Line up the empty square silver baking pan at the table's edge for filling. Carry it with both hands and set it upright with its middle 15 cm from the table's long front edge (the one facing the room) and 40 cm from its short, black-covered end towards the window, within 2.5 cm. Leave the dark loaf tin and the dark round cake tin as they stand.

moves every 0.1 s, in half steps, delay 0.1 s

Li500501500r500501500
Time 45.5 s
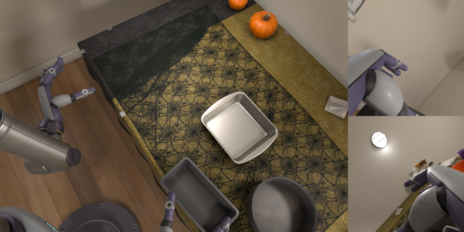C567 R516633253546517587589484457106t516488636i528615637m505616638r482616634 L431653346559515579576521439106t517512636i528385637m505384638r482384634

R508504506497502503500t500506501i499494501m500494500r501494500 L509500502501506506500t500494501i499506501m500506500r501506500
R519512518495504506500t500511501i499489501m500488500r501488500 L522502505504512514500t500489501i499511501m500512500r501512500
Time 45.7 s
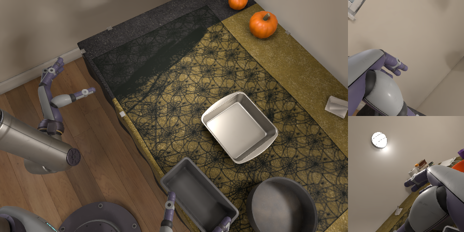C567 R516633253546518587589485456106t516489636i528613638m506615638r483614634 L432653346560516578575522438106t517511636i528387638m505386638r483386634

R534520531491504511500t500512501i499487500m500488500r501488500 L542504509505522525500t500488501i499513500m500512500r501512500
R551528542487506515500t500512500i499490500m500488500r501489500 L562508510509532536500t500488500i499511500m500512500r501512500
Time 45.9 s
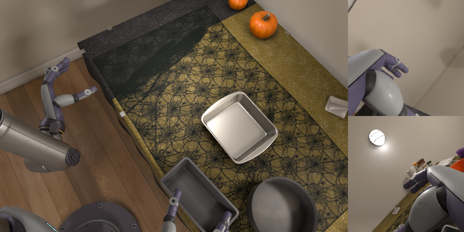C567 R521636258547524585588487455087t517500637i527602638m506604638r483604634 L438654347566521572564533431087t517500637i527398638m505396638r483396634

R563534546483508517500t500511500i499490500m500488500r501489500 L576510508514540543500t500489500i499510500m500512500r501512500
R569538552482506519500t500511500i499489500m500488500r501489500 L589516508516544547500t500489500i499512500m500512500r501512500
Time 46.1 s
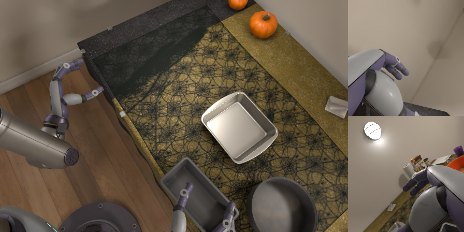C567 R529641263547533582588490453073t517507637i527596638m506596638r484597634 L447656348572530562546546424073t517493637i527404638m505404638r484404634

R572536551485506519500t500505500i500496500m500499500r500495500 L597516505520546548500t500497500i500502500m500501500r500505500
R570536550486504520500t500508500i500498500m500499500r500496500 L600516502526548544500t500487499i500506499m500503499r500504500
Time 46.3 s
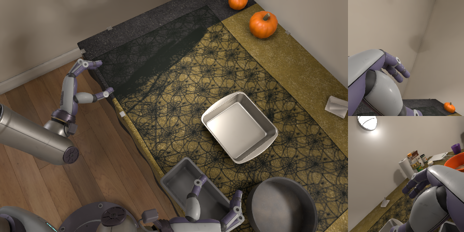C567 R535644268547539579587493452066t517510637i526592638m505593638r484593634 L455657348575537555529555422066t517490637i526408638m505407638r485408634

R569538549488504518500t500500499i500498500m500497500 L602516499530548543500t500498500i500503500m500504500r500503500
R566538546489504517500t500503500i500496500r500496500 L603516497531548541500t500497500m500505500
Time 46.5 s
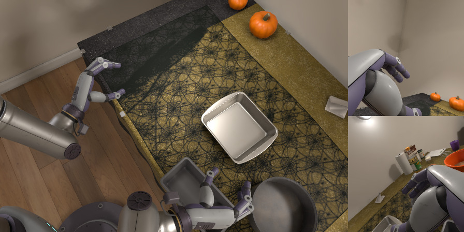C567 R544649274545547576587497451063t517513637i526592638m506592638r485592634 L470660348578546543500569427058t517485637i526411638m506409638r485410634

R562538548490502515500m500496500 L605518498535548539500t500495500i500504500
R560538547493502515500t500509500i500496500 L603516497539546535500t500501500i500501500m500501500
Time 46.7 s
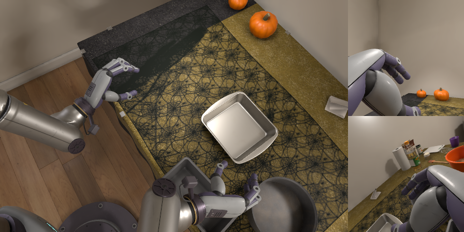C567 R549652278543551574587500450060t517514637i526590638m505590638r485590634 L478662348578551537482574436057t517484637i526412638m506411638r485411634

R559540548493502515500t501518498i499491499m500495499 L603518497540546533500t500501500
R556538546494502513500t500499500i500500499m500499500 L601518497543544533500i500499500
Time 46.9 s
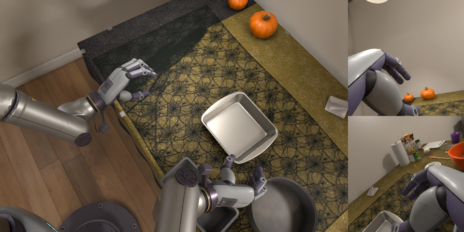C567 R557658285540556572586504449045t517525636i525584638m505587638r485589634 L492665347576557530458580457057t517485637i526412638m506411638r485411634

R553540546495502512500i500502500 L595520498546542530500i500499500
R553540546497502510500 L593522497547542528500t500501500
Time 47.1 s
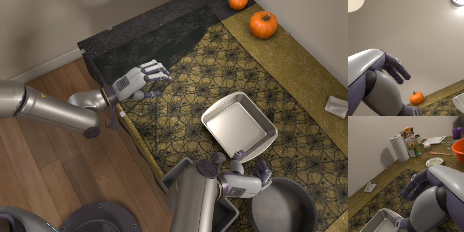C567 R561662289539559571586506449052t517519637i526587638m505588638r485589634 L500666347575560529446580473057t517485637i526412638m506411638r485411634

R552542548498502509500 L589526498548540529500
R550542546498502509500 L588530497551538529500
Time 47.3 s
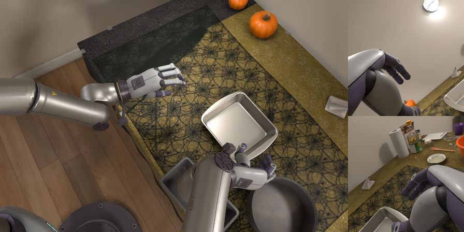C567 R568667295537561570585509447057t517515637i526588638m506588638r485589634 L512670347571564529433574502058t517486637i526412638m506411638r485411634

R550542543499502507500t500499500 L583532496552536528500
R553544543499504507500 L582536498554534526500
